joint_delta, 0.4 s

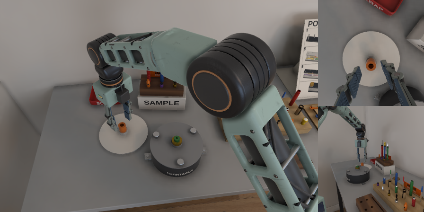R joints 3 38 0 78 0 64 -3, 607 -27 79, 1 0 -100, 1 -100 0, 51. Torso joints 243. Base. Camera 183 225 695, 45 -47 -76, -73 -68 -2

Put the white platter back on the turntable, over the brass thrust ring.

R500527500525500447499501
